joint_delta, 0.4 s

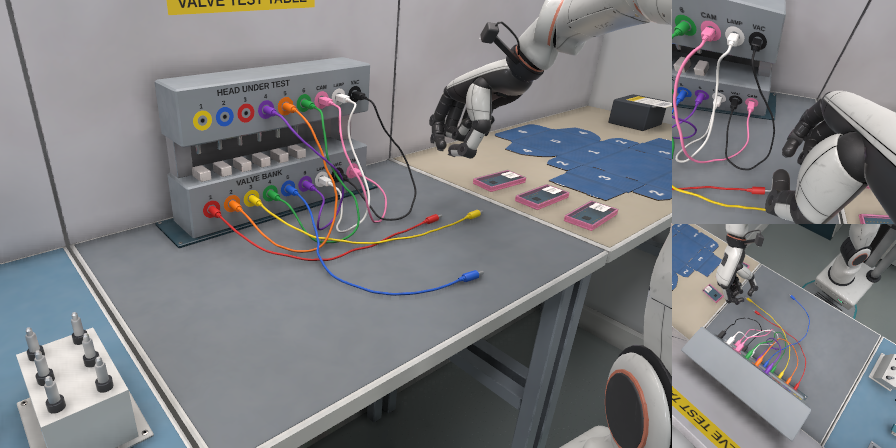R joints 32 9 95 18 62 -48, 623 -186 982, 1 34 -94, 98 -18 -5, 9, tips 24 45 154, 25 88 156, 8 62 105, -14 57 94, -31 55 85. Torso joints 357. Base. Camera -83 460 1312, 77 -45 -45, -50 -87 1

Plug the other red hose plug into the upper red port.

R573665434602645187501t500499500i500500500m500500500r500501500l500500500 B500500500
